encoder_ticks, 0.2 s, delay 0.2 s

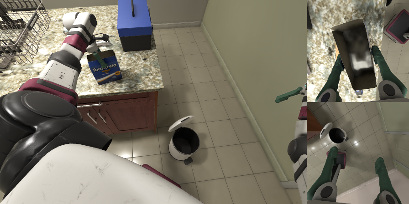R joints 55 17 63 13 -111 13, 585 -302 1134, 11 -9 -99, -13 -99 8, 100. L joints 37 53 47 55 -90 118, 468 553 1063, 17 -14 -98, -64 -77 0, 71. Torso joints 945. Camera 108 33 1578, 44 26 -86, 50 -87 0
2672,2244,2766,2193,783,2199,100,2466,2649,2581,2672,1020,3394,71,945

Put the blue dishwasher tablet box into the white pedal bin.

2666,2247,2777,2198,779,2200,100,2446,2674,2659,2700,981,3441,69,945
